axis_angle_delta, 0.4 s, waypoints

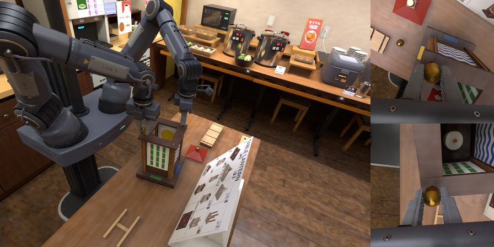R 375 -32 269, 0 0 -100, 98 20 0, 23. L 471 112 270, 0 0 -100, 44 -90 0, 23. Base. Camera 733 -510 772, -30 74 -61, 89 45 11

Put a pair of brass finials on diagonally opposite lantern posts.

right position: 0.0 0.0 -1.6; gripper: 1.8
left position: 0.0 0.1 -1.6; rotation: 0.32 -0.28 0.91 0.1; gripper: 1.9
base: 0.0 0.0 0.0
